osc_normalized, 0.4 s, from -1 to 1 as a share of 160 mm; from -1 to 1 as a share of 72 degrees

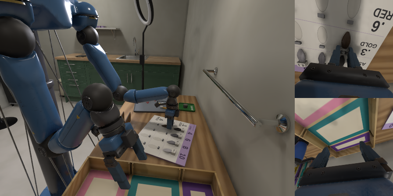R 462 -316 190, 44 -12 -89, 25 97 0, 94. L 571 168 28, 0 0 -100, 27 96 0, 25. Base. Camera 539 -616 540, -13 91 -39, 99 15 2

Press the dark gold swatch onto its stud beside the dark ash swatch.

[0.000, 0.000, 0.000, 0.000, 0.000, 0.000, -1.00, -0.002, 0.001, 0.000, 0.000, 0.000, 0.000, 0.19, 0.000, 0.000, 0.000]
